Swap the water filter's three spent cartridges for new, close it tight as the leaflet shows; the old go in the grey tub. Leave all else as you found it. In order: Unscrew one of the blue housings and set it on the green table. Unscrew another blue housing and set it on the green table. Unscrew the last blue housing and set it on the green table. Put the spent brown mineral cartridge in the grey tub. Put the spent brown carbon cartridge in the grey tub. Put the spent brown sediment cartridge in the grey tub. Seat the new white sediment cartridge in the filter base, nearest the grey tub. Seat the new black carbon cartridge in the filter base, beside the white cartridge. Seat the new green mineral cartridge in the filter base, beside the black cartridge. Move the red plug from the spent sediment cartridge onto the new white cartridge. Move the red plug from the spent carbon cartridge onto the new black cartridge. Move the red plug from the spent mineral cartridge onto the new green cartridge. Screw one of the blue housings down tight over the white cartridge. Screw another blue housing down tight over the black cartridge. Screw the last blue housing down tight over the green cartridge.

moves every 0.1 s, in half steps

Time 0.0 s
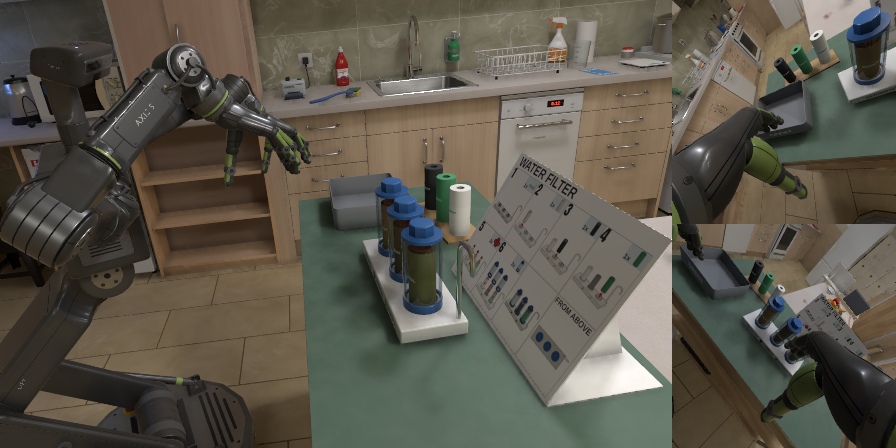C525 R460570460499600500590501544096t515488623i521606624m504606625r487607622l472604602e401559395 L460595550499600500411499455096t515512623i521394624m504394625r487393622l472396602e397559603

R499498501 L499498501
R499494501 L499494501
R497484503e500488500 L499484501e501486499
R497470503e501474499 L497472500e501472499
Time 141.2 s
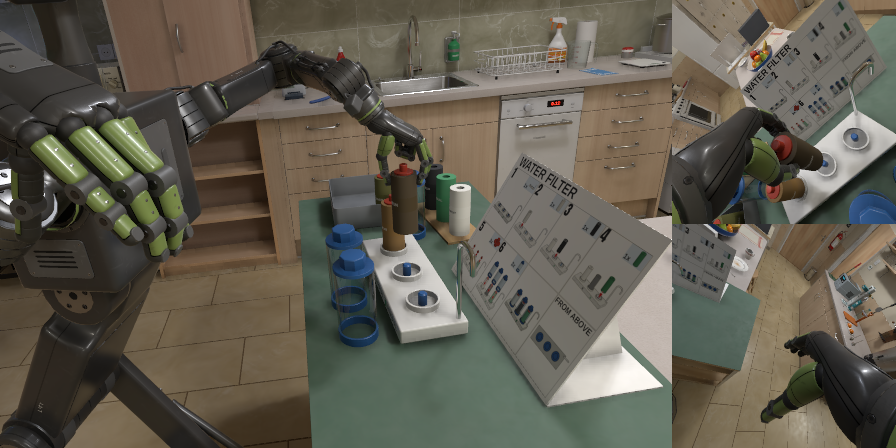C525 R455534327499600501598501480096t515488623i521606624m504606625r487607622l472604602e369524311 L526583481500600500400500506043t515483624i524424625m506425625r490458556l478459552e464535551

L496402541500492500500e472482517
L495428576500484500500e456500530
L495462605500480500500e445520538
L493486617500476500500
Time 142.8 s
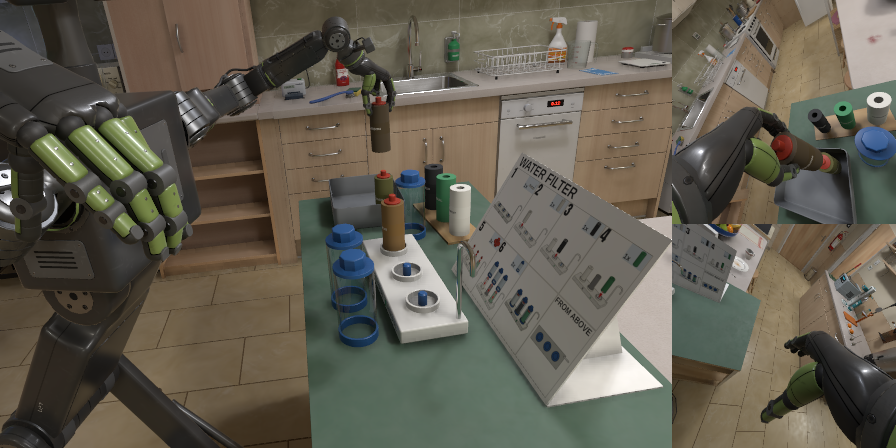C525 R455534328499600501598501481096t515488623i521606624m504606625r487607622l472604602e369524311 L522570578499600499419499441043t515483624i524424625m506425625r490458556l478458551e431551567

L498522593501480499500e497504500
L499542569501484499500e494508500
L500542537
L501530510501496499500
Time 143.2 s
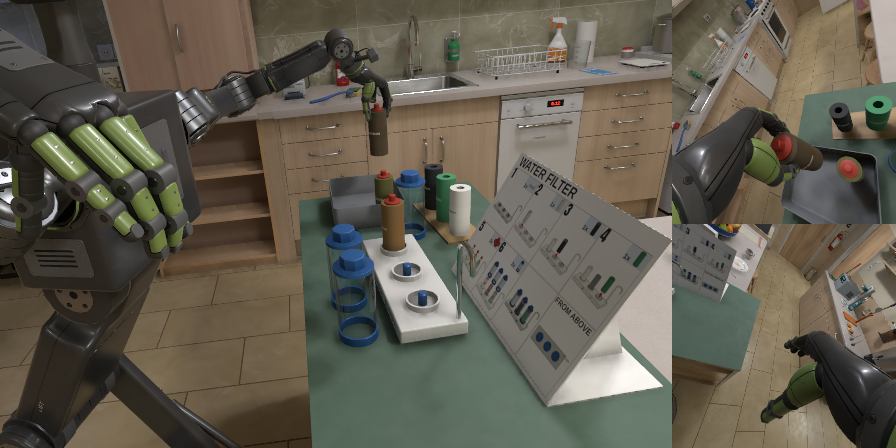C525 R455534328499600501598501480096t515488623i521606624m504606625r487607622l472604602e369524311 L521578591500600499425499434043t515483624i524424625m506425625r490458556l478458551e430552567

L500516500
L500502497
hold
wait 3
L499496496
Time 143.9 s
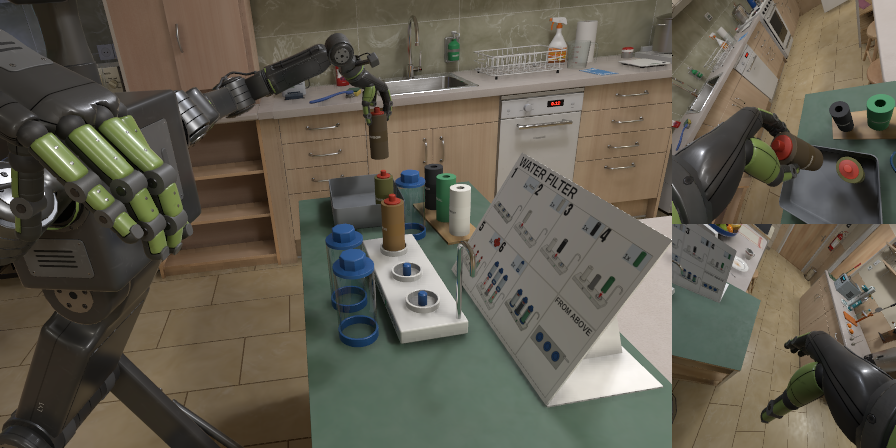C525 R455534328499600501598501481096t515488623i521606624m504606625r487607622l472604602e369524311 L521580592500600500425500433043t515483624i524424625m506425625r490458556l478458551e430553567

L500496494
hold
hold
hold
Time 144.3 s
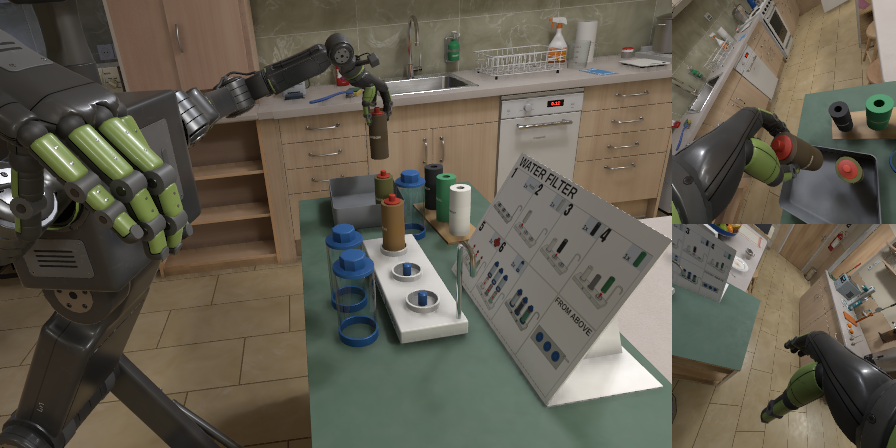C525 R455534328499600501598501480096t515488623i521606624m504606625r487607622l472604602e369524311 L521580591500600500425500433043t515483624i524424625m506425625r490458556l478458551e430553567

L499506499
L499522499
L500546497t502470492i499516497r499499500
L500564497
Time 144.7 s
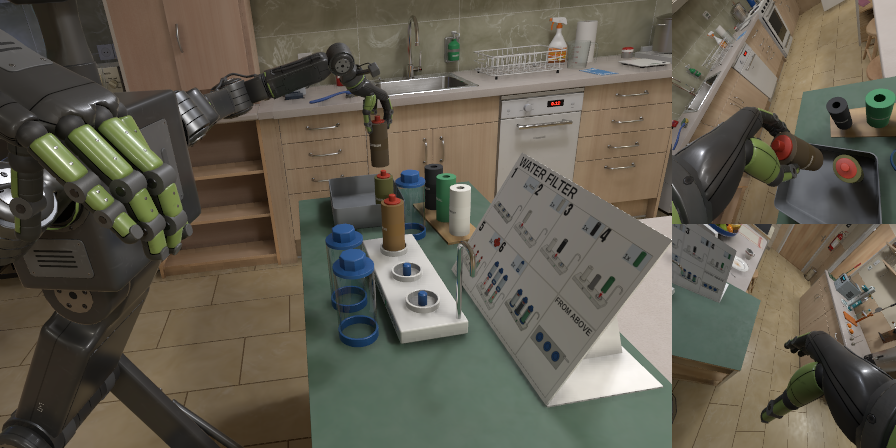C525 R455534328499600501598501480096t515488623i521606624m504606625r487607622l472604602e369524311 L521588591500600500425500433043t515483624i524424625m506425625r490457556l478458551e428554567

L500576497
L501582499
L501584499
L499582499e499508499
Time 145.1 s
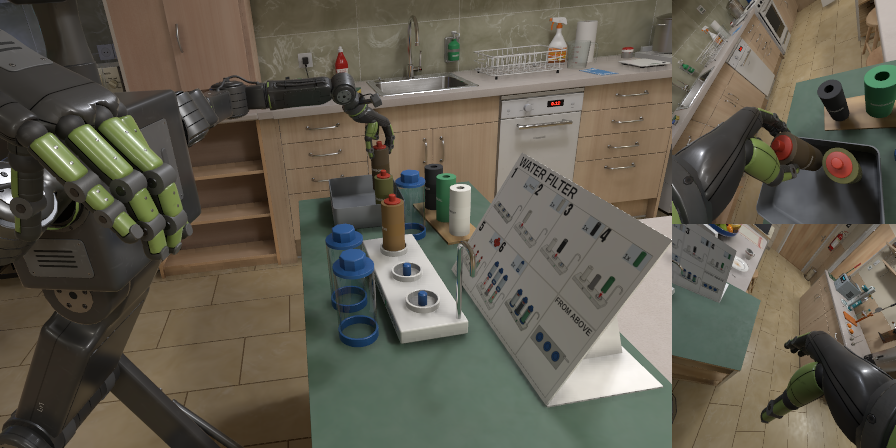C525 R455534328499600501598501480096t515488623i521606624m504606625r487607622l472604602e369524311 L521605591500600500425500434043t515483624i525424626m506425625r490457556l478458551e427554567

L500570497
L500554497
L499536499
L499522499
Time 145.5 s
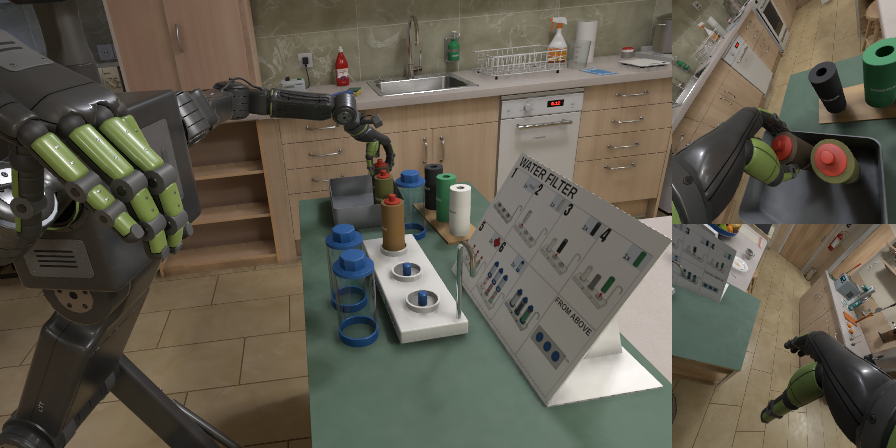C525 R455534328499600501598501481096t515488623i521606624m504606625r487607622l472604602e369524311 L521618591500600500425500434043t515483624i525424626m506425625r490457556l478458551e428555567

L500514497
L501512499
hold
hold
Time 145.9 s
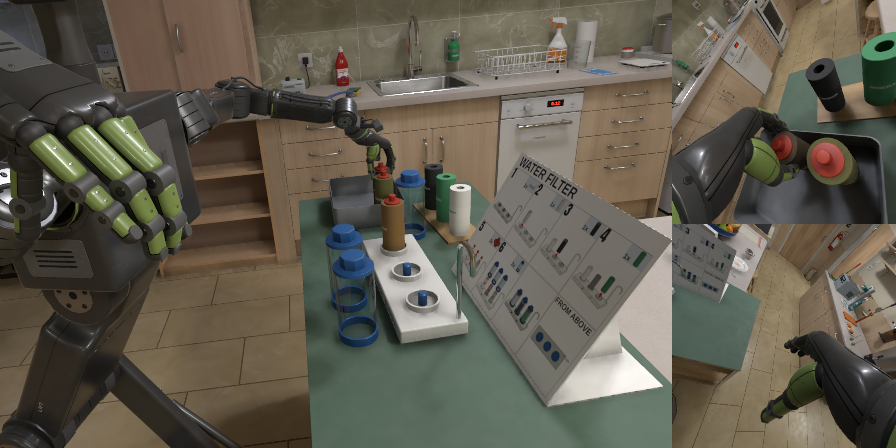C525 R455534328499600501598501480096t515488623i521606624m504606625r487607622l472604602e369524311 L522620591500600500425500434043t515483624i525424626m506425625r490457556l478458551e429554567

L497502500
hold
L500498500
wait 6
Lt504470492m499514496
Lt504471493i498515497
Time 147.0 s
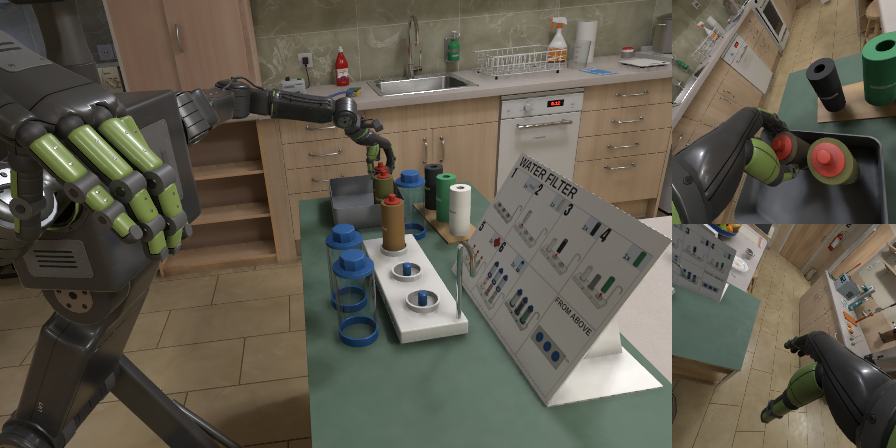C525 R455534328499600501598501481096t515488623i521606624m504606625r487607622l472604602e369524311 L522620591500600500425500434043t515483624i525424626m506425625r490457556l478458551e429554567

Lt502486498i499507499m500507499
L499502499t499500500i501500500m501500500
Lt499502500i500498500m501497500
Lt499504500i500496500m500496500
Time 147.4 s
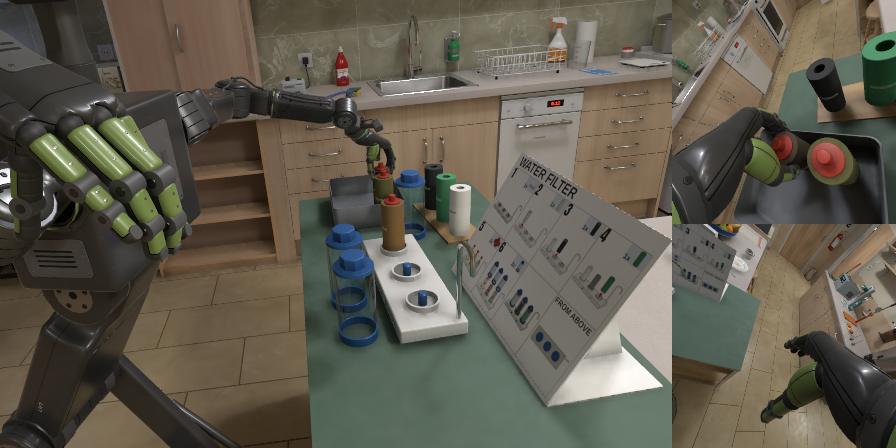C525 R455534328499600501598501480096t515488623i521606624m504606625r487607622l472604602e369524311 L522621591500600500425500434047t516485625i525423626m507423625r490457556l478458551e429554567

Lt500511500i499489500m500489500r500502502l500501502
Lt500513500i499486500m500486500r500503504l500501503
L499488499t500509500i499491500m500491500r500502506l501502506
L499476499t500503500i499497500l501501504
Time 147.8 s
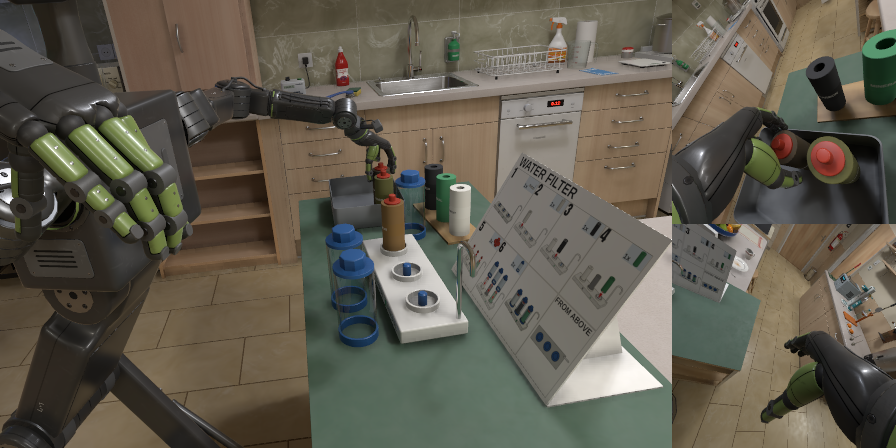C525 R455534328499600501598501481096t515488623i521606624m504606625r487607622l472604602e369524311 L521620591500600500425500434072t515496625i524409626m507410625r490460560l478460554e428554567

L500452497i500501500l500500503
L501424499t500499500r500500502l500500502
L499404490501502501500r500500502
L498398473501506501500
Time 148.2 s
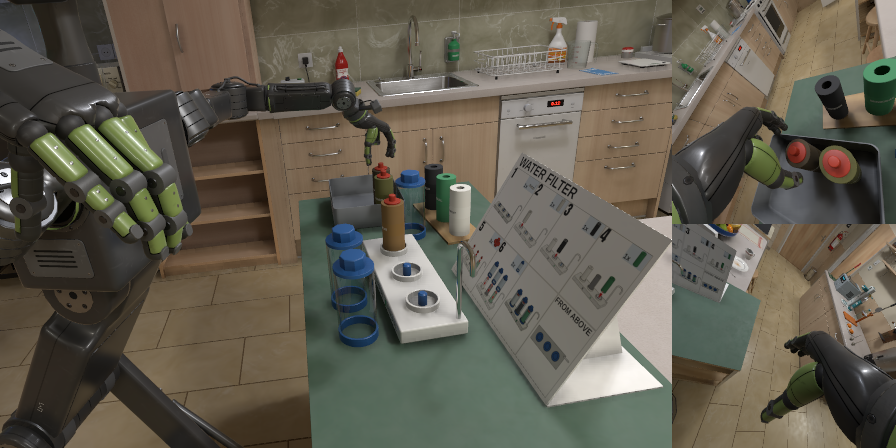C525 R455534328499600501598501481096t515488623i521606624m504606625r487607622l472604602e369524311 L521606590500600500425500434071t515496625i524410626m507410625r490460563l478460558e426555567

L500420443500512500500r500500502l501500501
L500456407500518500500
L500480387501522501500r500500502
L501490383500522500500l500501501
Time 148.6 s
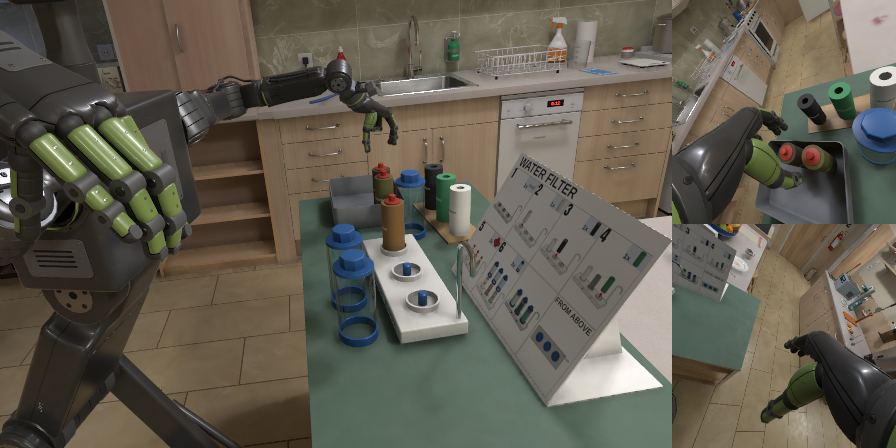C525 R455534328499600501598501480096t515488623i521606624m504606625r487607622l472604602e369524311 L521594573500600501417501444071t515496625i524410626m507410625r490460565l479460559e425555567

L501494380499522501500
L500494381499524501500
L501492383500524500500
L500494381500524500500
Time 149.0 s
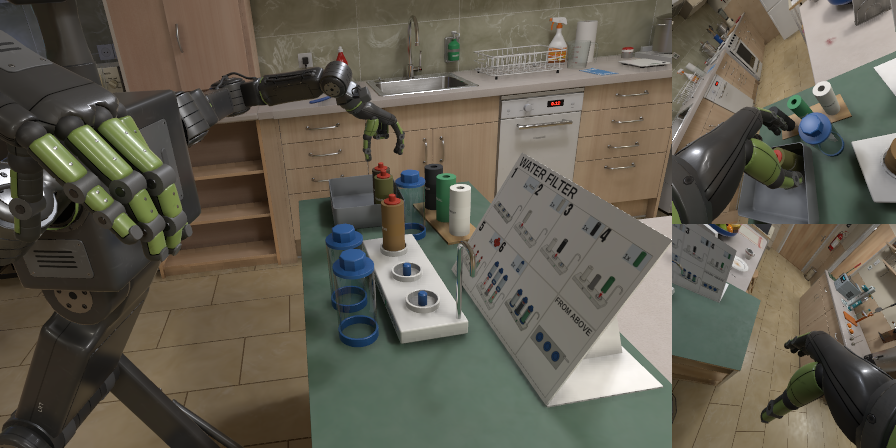C525 R455534328499600501598501480096t515488623i521606624m504606625r487607622l472604602e369524311 L522593547501600501409501459071t515496625i524410626m507410625r490460566l478461559e428552567

L500494381499524501500
L500494384499522501500
L501492391499522501500
L500494401499520501500
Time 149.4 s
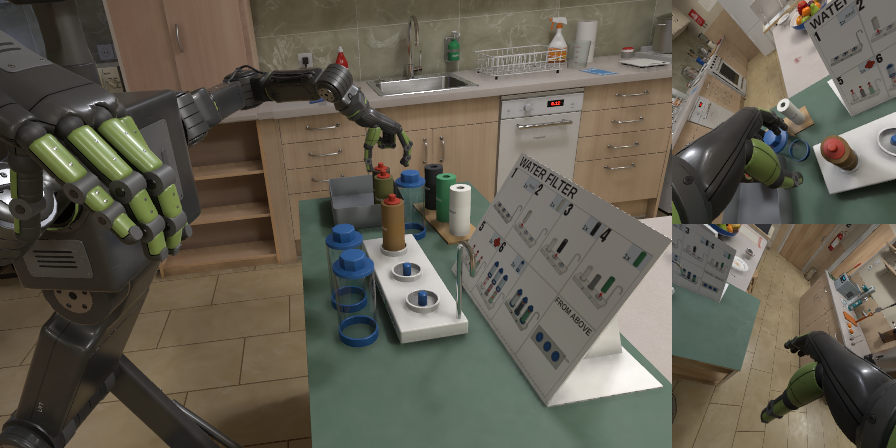C525 R455534328499600501598501480096t515488623i521606624m504606625r487607622l472604602e369524311 L522592522500600501403500475071t515496625i524410626m507410625r490460566l478461559e439548565

L498496422500516500500
Re500500500 L500496449499510499500e527482490
L500496475
L499496493500502500500
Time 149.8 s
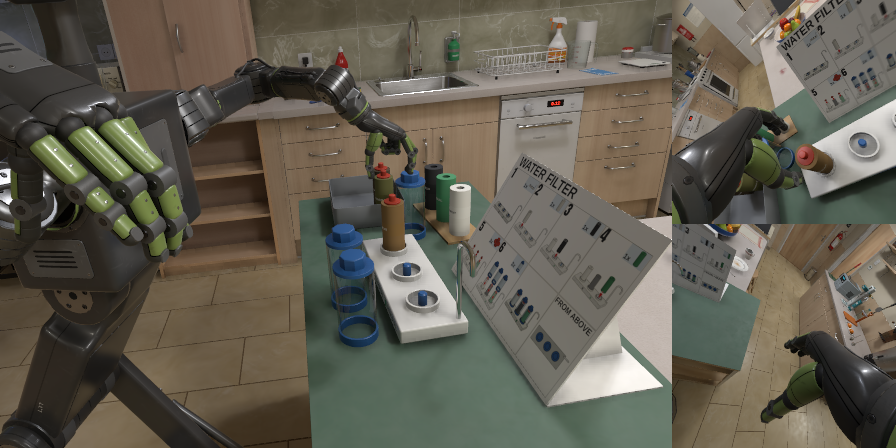C525 R455534327499600501598501480096t515488623i521606624m504606625r487607622l472604602e369524311 L522591509501600501401501483071t515496625i524410626m507410625r490460566l478461559e445545563

hold
hold
hold
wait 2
L500500503
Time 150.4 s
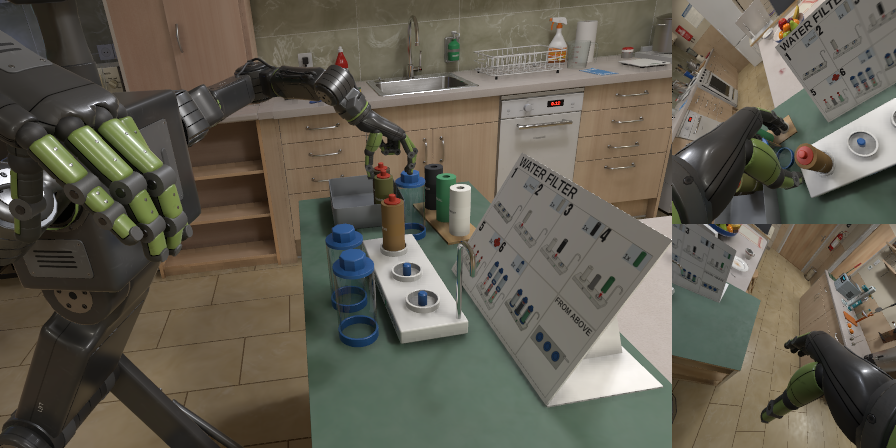C525 R455534327499600501598501481096t515488623i521606624m504606625r487607622l472604602e369524311 L522591509500600501401500484071t515496625i524410626m507410625r490460566l478461559e446545563

hold
hold
L500500500m500501500
L500512500t500498500m500502500
L500528500t500491500i499504500m500505499r500500498l501499499
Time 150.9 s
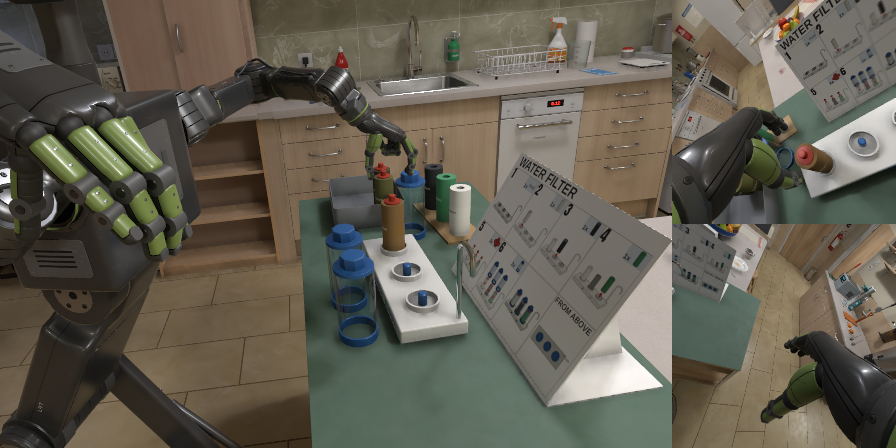C525 R455534327499600501598501480096t515488623i521606624m504606625r487607622l472604602e369524311 L522592509500600501401500484070t515496625i524410626m507411625r490460566l478461559e445545563

L501550499497500500500t500497500i500501500m500502500r501500500l501500500
L501568499t500490500i500505500m500505500r500500498l501500498
L500568500t500504500i500499500m500498501r500500501l500500501
L500558500m500497500
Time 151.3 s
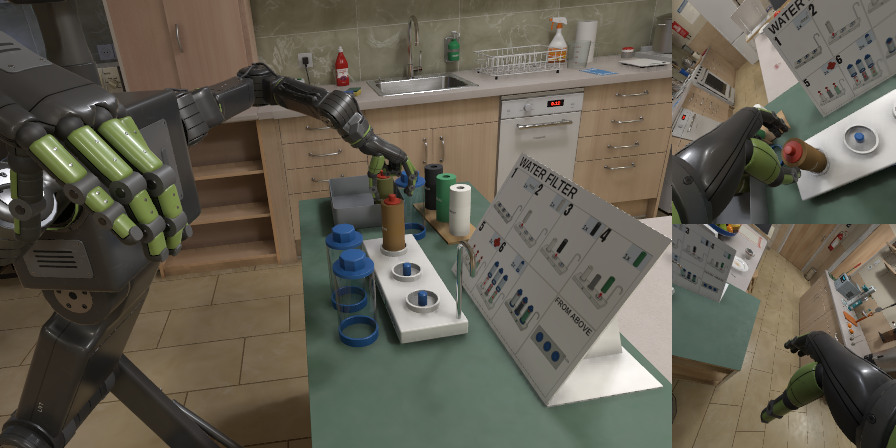C525 R455534327499600501598501480096t515488623i521606624m504606625r487607622l472604602e369524311 L522604509500600500401500484059t515489625i524414626m507415625r490460565l479461558e446547562

L500544500
L499530499
L497516500
hold
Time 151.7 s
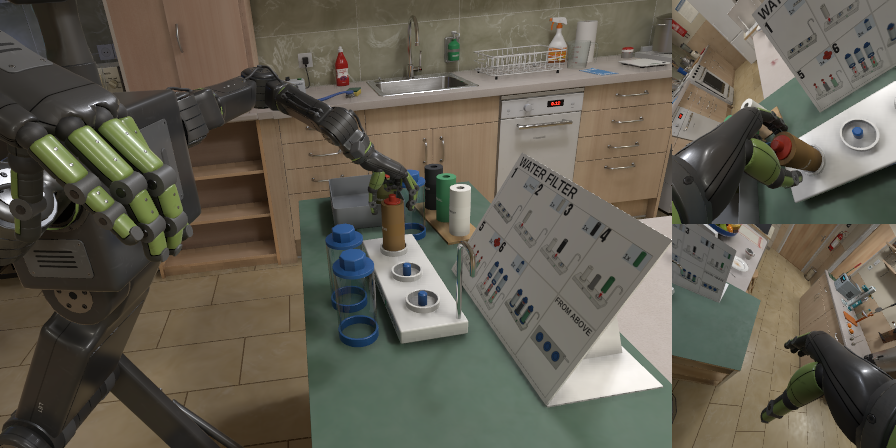C525 R455534327499600501598501481096t515488623i521606624m504606625r487607622l472604602e369524311 L522613509500600500401500484068t515494625i523412626m507411625r490460566l479461560e447548562

hold
L500498500
Lt500497500i500503500m500505500
hold
Lt500497500i500503500m500505500
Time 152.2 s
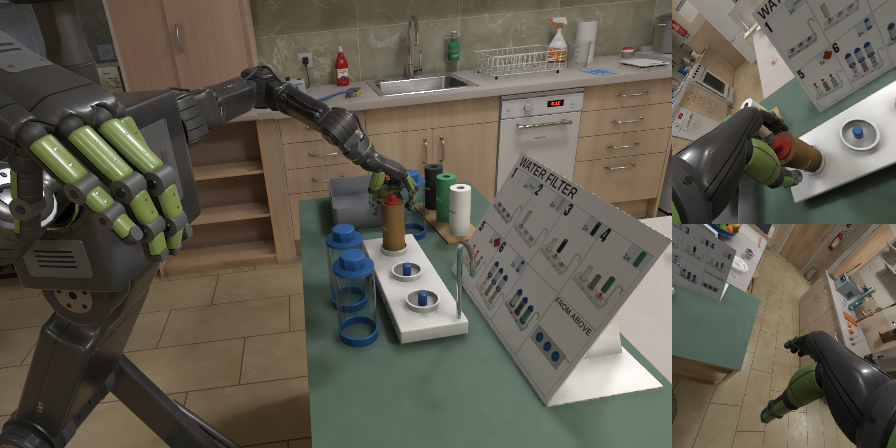C525 R455534327499600501598501481096t515488623i521606624m504606625r487607622l472604602e369524311 L522613509500600500401500484063t515493625i523414626m507415625r490460566l479461560e447548562

L500498500500498500500t500497500i500504500m500505500
Lt500497500m500505500
Lt500497500i500504500m500505500
Lt500497500i500504500m500505500
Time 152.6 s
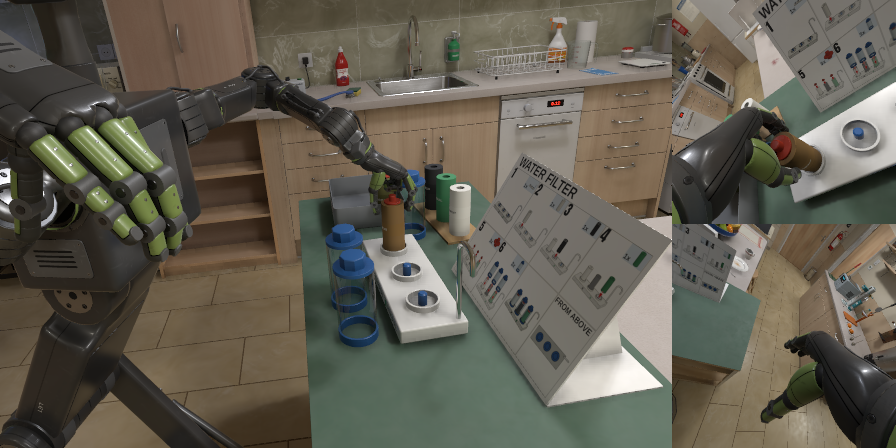C525 R455534327499600501598501481096t515488623i521606624m504606625r487607622l472604602e369524311 L522613509500600500401500483056t515490625i523417626m507420625r490460566l479461560e448548562

Lt500497500i500504500m500505500
Lt500496500i500505500m500505500
Lt500496500i500505500m499500500
L499498501500498500500t500501500i500506500m500499500
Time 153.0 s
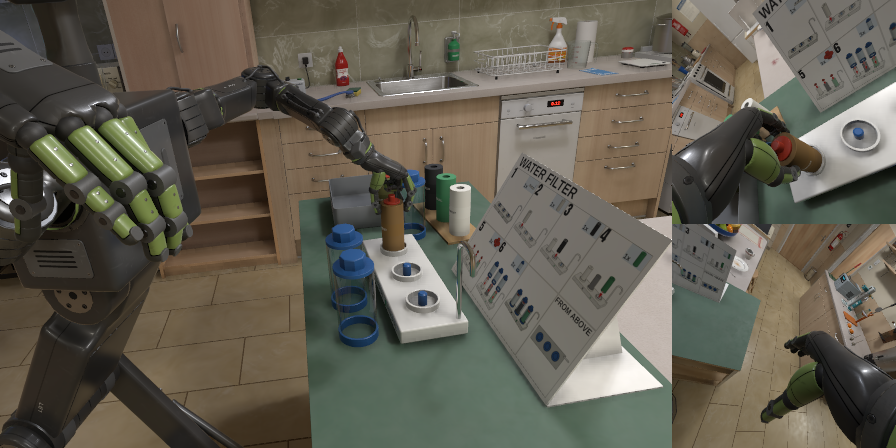C525 R455534328499600501598501480096t515488623i521606624m504606625r487607622l472604602e369524311 L522613509500600500401500483048t515487625i523423626m506424626r490460566l479461560e448548562

Li500506500
Lt500494499i500504499m500504499
L499498499t501481497i499507498m500510497r500500497l500500498
Lt502470494i499512497m499514496
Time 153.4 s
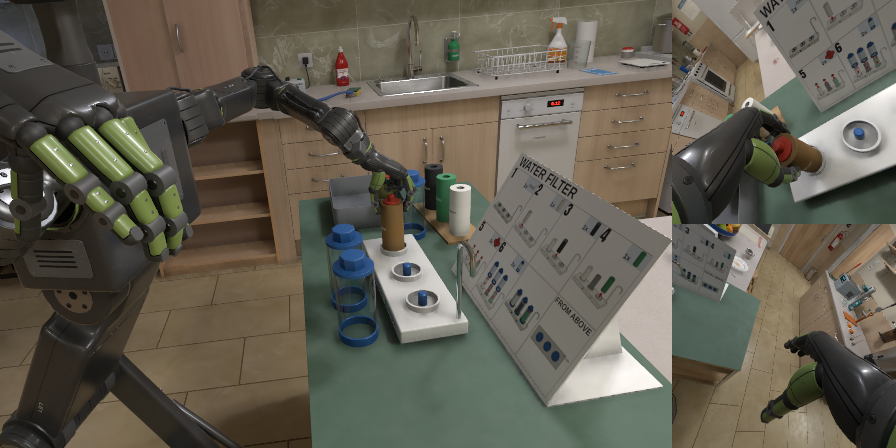C525 R455534327499600501598501480096t515488623i521606624m504606625r487607622l472604602e369524311 L522613509500600500402500482047t515487625i524426626m506425625r490460566l479461560e448548562

Lt502470493i499514497m500514496r500500497l501500497
Lt502470493i499515497m500515496r500500497l501499497
Lm500515496r500500497
Li498515497r500500497l501500498
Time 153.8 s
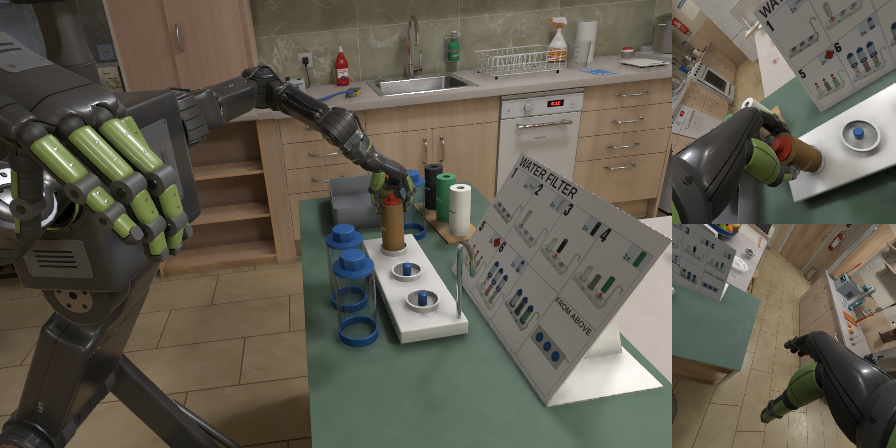C525 R455534328499600501598501481096t515488623i521606624m504606625r487607622l472604602e369524311 L522613509500600500402500482044t515484624i524426625m507425625r490460561l479460556e448548562

L499490501r500500497l500500498
L499478501
L500462500r500499497l500500498
L499446499
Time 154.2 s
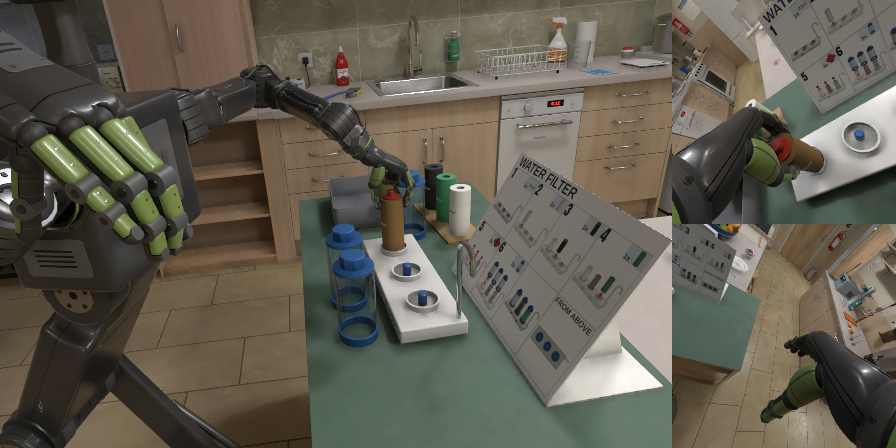C525 R455534328499600501598501481096t515488623i521606624m504606625r487607622l472604602e369524311 L522609509500600500402500482044t515485624i524426625m507426625r490459559l479460553e447547562

L497426500t503470493l500499498
L499404501
L499390501r500499499
L497384506
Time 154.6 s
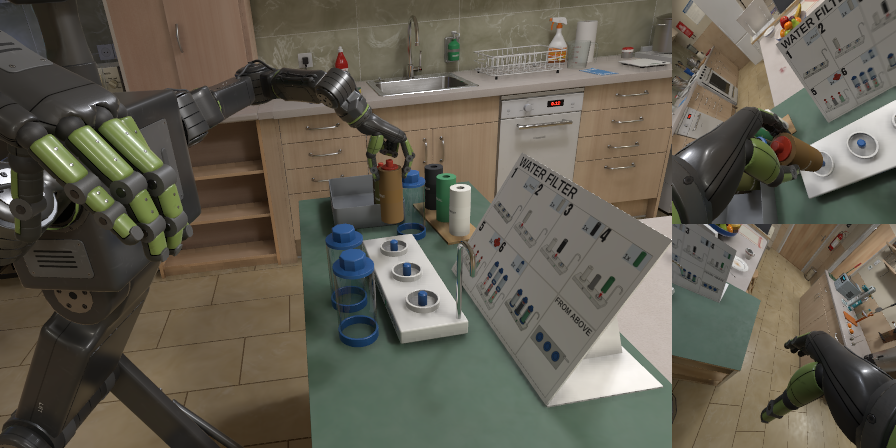C525 R455534328499600501598501481096t515488623i521606624m504606625r487607622l472604602e369524311 L522589509500600500402500482044t515485625i524426625m507426625r490459557l478459552e446545563

L499396530500494500500
L499424566500488500500r499499499l500499499
L498456599500482500500
L496482615500480500500
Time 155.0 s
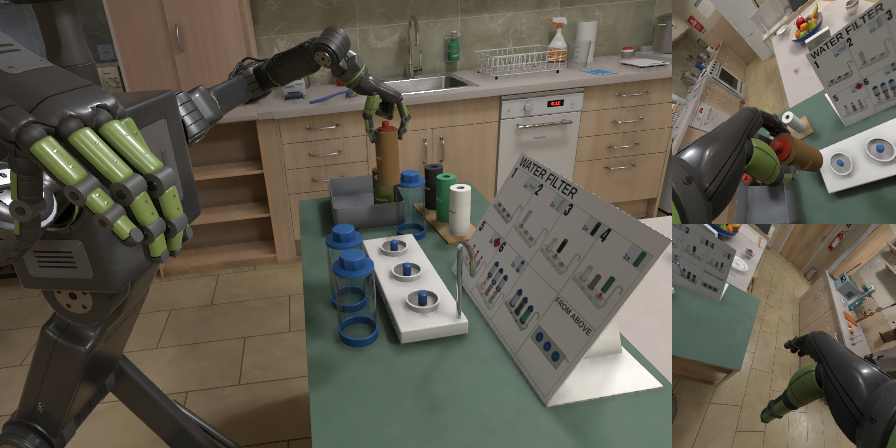C525 R455534327499600501598501480096t515488623i521606624m504606625r487607622l472604602e369524311 L522573522500600499403500474044t515485625i524426625m507426625r490457556l478458551e441545564

L498494619500478500500
L498498619501478501500
Re500500500 L498498619501478501500e470524507
L499498617500478500500
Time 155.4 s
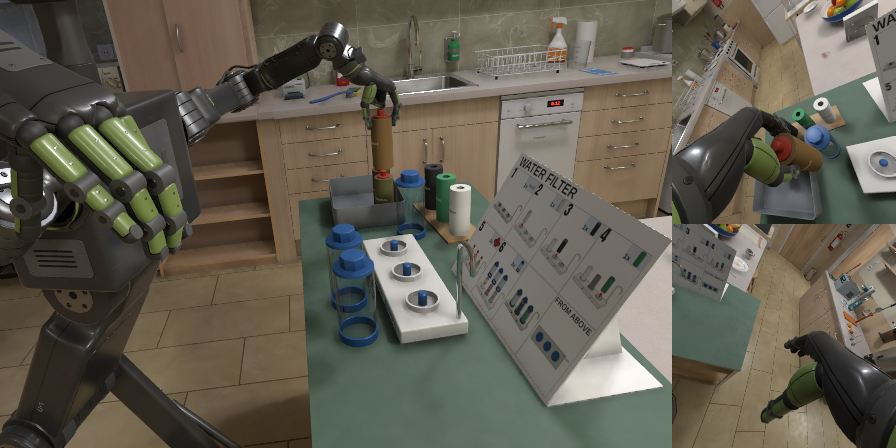C525 R455534328499600501598501481096t515488623i521606624m504606625r487607622l472604602e369524311 L521572549499600499409499458044t515485625i524426625m507426625r490457556l478458551e432550567

L499496615501478499500
L498500616503478500500
L498498619501478499500
L498498619500478500500
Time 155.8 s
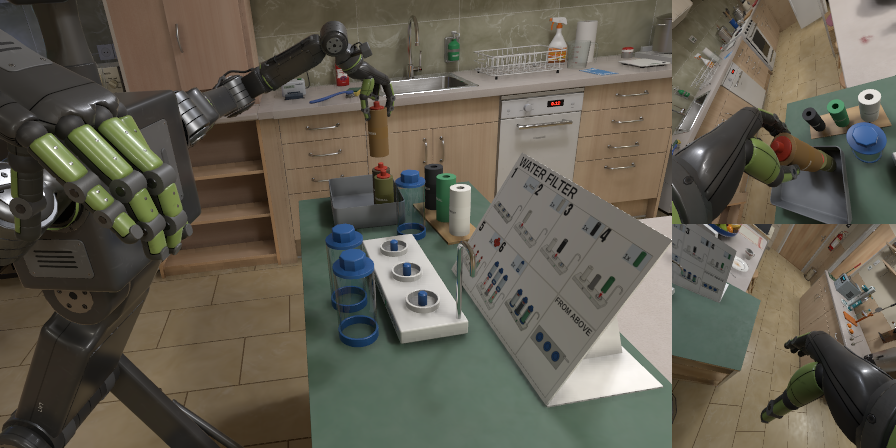C525 R455534328499600501598501481096t515488623i521606624m504606625r487607622l472604602e369524311 L521572575500600499417499444044t515485625i524426625m507426625r490457556l478458551e429552567

L498496616500478500500
L499496615501478499500
L499506606503480500500
L500522588503484500500
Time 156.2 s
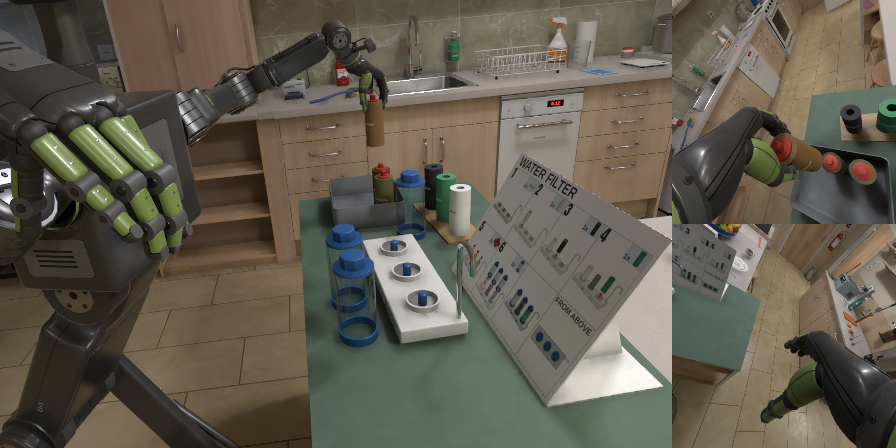C525 R455534328499600501598501480096t515488623i521606624m504606625r487607622l472604602e369524311 L520573598500600498426499433044t515485625i524426625m507426625r490457556l478458551e432550567

L500530559501488499500
L502530527
L501522504
hold
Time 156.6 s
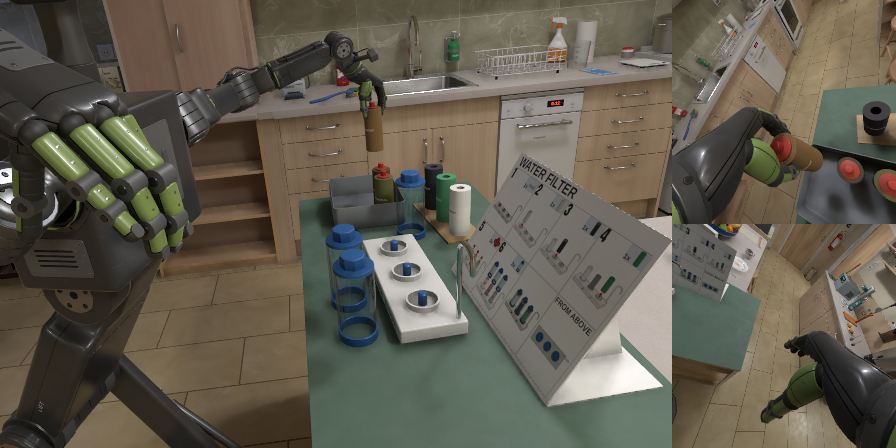C525 R455534328499600501598501481096t515488623i521606624m504606625r487607622l472604602e369524311 L520580609500600499431499428044t515485625i524426625m507426625r490457556l478458551e433550566

hold
hold
hold
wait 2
L501494496t504470492
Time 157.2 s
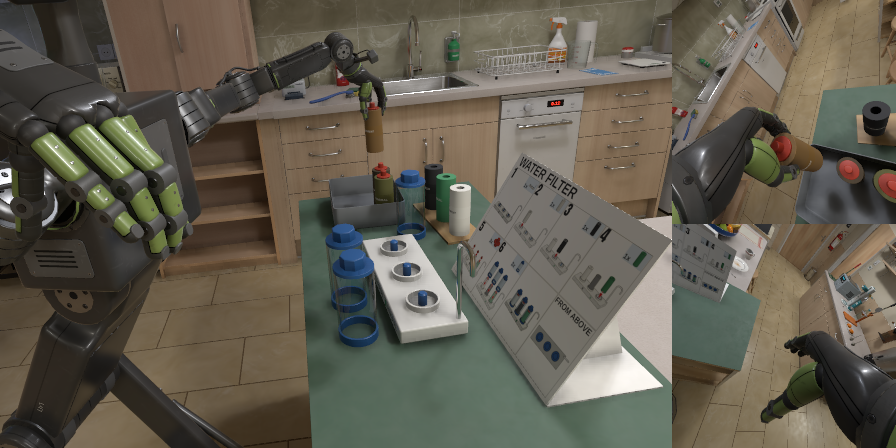C525 R455534328499600501598501481096t515488623i521606624m504606625r487607622l472604602e369524311 L520581609500600499431499428044t515485625i524426625m507426625r490457556l478458551e433550566

hold
hold
hold
L500508497
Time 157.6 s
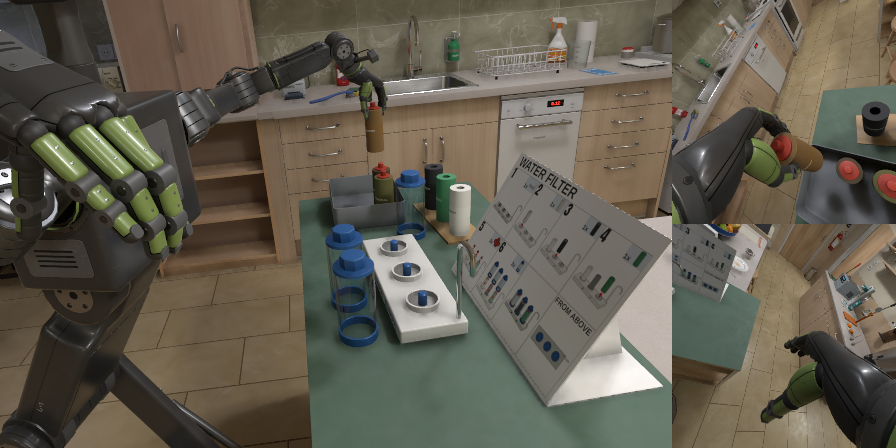C525 R455534328499600501598501480096t515488623i521606624m504606625r487607622l472604602e369524311 L520580609500600499431499428043t517484624i524426626m507426625r490457556l478458551e433550566

L500522497
L499544499
L500564497
L500578497501500499500t501471493i498516496e489514500
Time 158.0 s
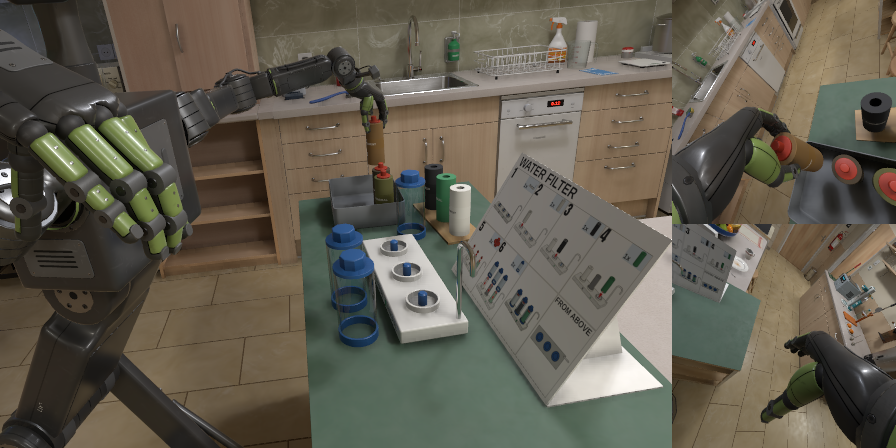C525 R455534328499600501598501480096t515488623i521606624m504606625r487607622l472604602e369524311 L520592608500600499431499428043t517484624i524426626m507426625r490457556l478458551e431551567

L500582497e493514499
L500584497
L500580497
L497572497
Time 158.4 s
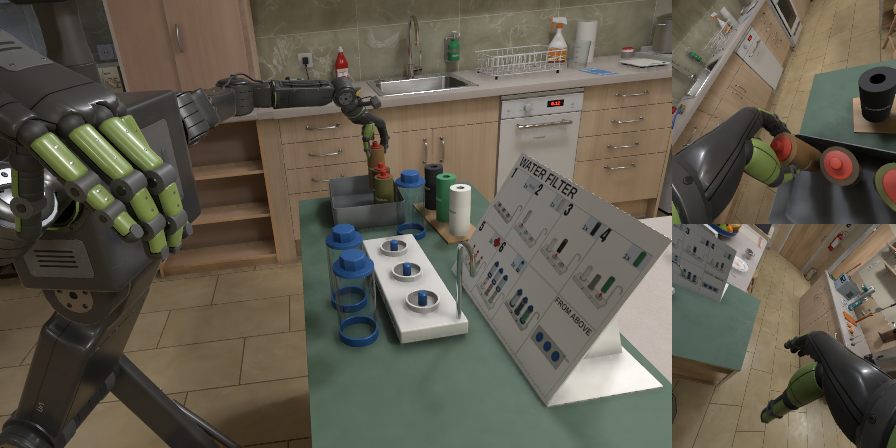C525 R455534328499600501598501480096t515488623i521606624m504606625r487607622l472604602e369524311 L520609609500600500431500428043t516484624i524426625m507426625r490457556l478458551e430553567

L500554497
L500536497
L499522499501498501500
L499514499
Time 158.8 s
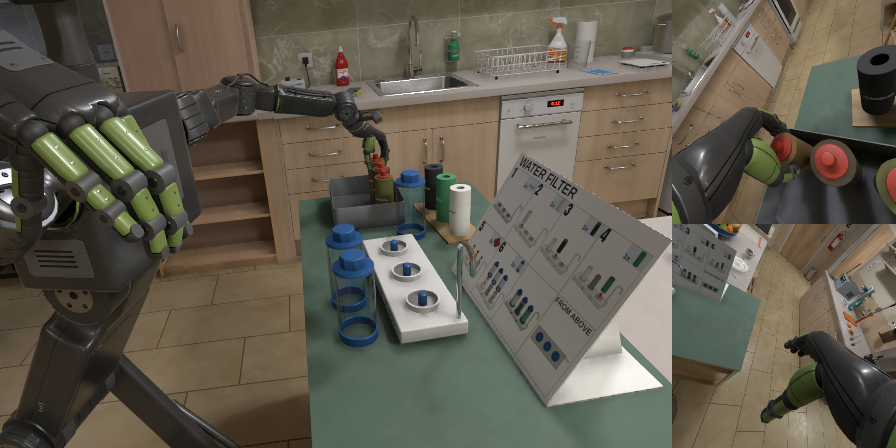C525 R455534328499600501598501481096t515488623i521606624m504606625r487607622l472604602e369524311 L520620609500600500431500427043t516484624i524426625m507426625r490457556l478458551e432552566

L500510497
L500506497
hold
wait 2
L500498500
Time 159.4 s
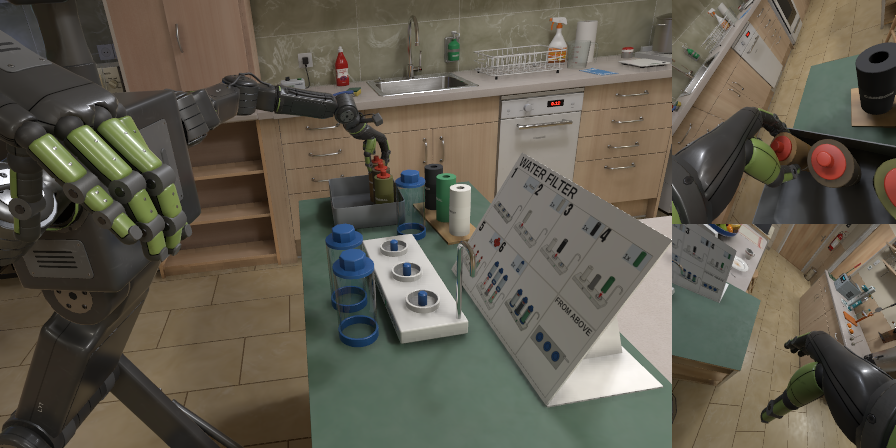C525 R455534328499600501598501480096t515488623i521606624m504606625r487607622l472604602e369524311 L520621608500600500431500427043t516484624i524426625m507426625r490457556l478458551e433552566

hold
hold
hold
Lt500470493
hold
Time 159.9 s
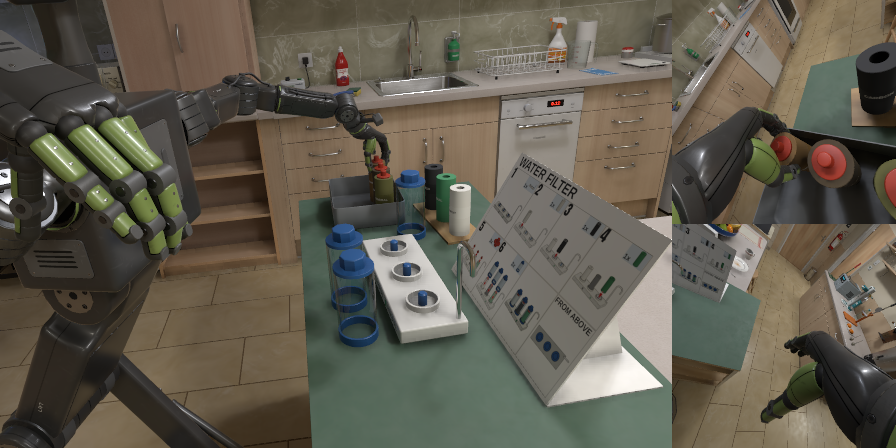C525 R455534328499600501598501481096t515488623i521606624m504606625r487607622l472604602e369524311 L520620608500600500431500427043t516484624i524426625m507426625r490457556l478458551e434552566

hold
hold
L499500499t501479496i498510498m500511497
L497502500t501494499i499503499m500503499
Lt500501500i500499500m500499500
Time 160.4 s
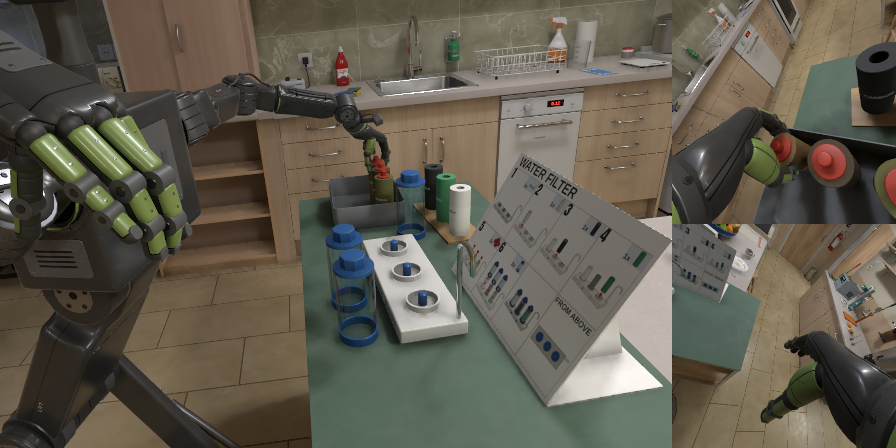C525 R455534328499600501598501480096t515488623i521606624m504606625r487607622l472604602e369524311 L520621608500600500431500427045t515486624i524426625m507425625r490457556l478458551e433552566

Lt500503500i500497500m500497500
Lt500505500i500494500m500495500
L499498499t500513500i500484500m500484500r500503503l500501501
L500484497t500510500m500487500r500502506l501502505
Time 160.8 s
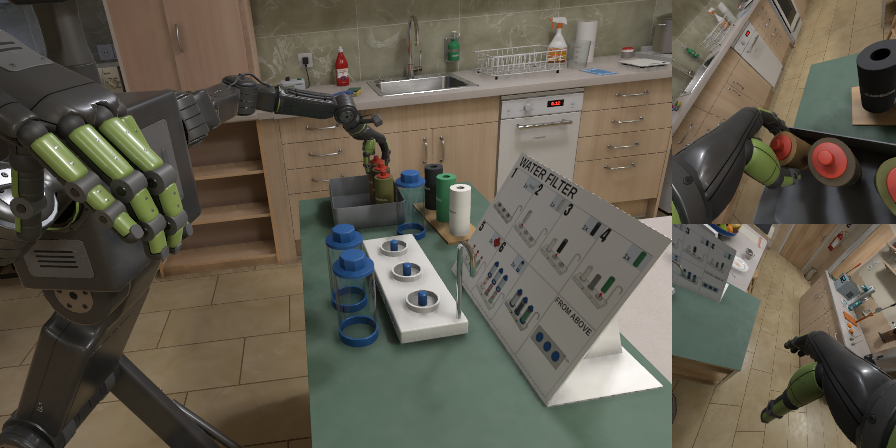C525 R455534328499600501598501481096t515488623i521606624m504606625r487607622l472604602e369524311 L520621608499600500431500427065t515494624i524415626m507415625r490459557l478459551e433552566

L501466499t500505500i500492500m500492500r500501505l500502504
L499438499r500500503l501502506
L503414494r500500502
L514406477500506500500t500499500l501501504
